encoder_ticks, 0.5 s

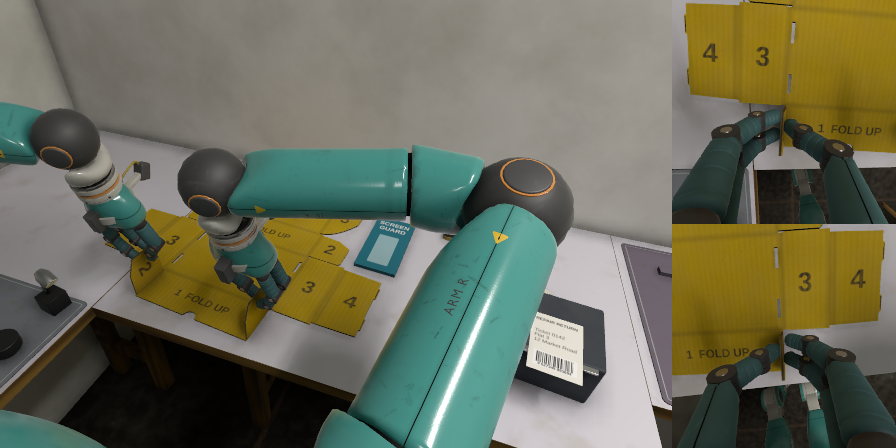R joints 130 57 -80 122 -90 89 17, 455 -71 60, 24 -5 -97, -23 -97 0, 3, tips 0 -12 145, 12 9 147, -12 6 147. L joints 134 72 -90 119 -87 75 -26, 503 138 60, 23 -5 -97, -21 -98 0, 0, tips 0 7 146, 12 -10 147, -12 -10 147. Torso joints 318. Base. Camera 45 -250 537, 77 13 -62, 18 -98 2
3531,2699,1136,3442,1029,3055,2244,3,0,-12,145,12,9,147,-12,6,147,3569,2867,1025,3407,1062,2904,1757,0,0,7,146,12,-10,147,-12,-10,147,318,0,0,2048

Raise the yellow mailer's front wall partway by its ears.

3478,2709,1173,3262,1247,3081,1994,0,0,12,131,12,-10,136,-12,-15,135,3572,2774,1010,3218,1292,3031,1674,0,0,-18,131,12,9,137,-12,10,137,318,0,0,2048
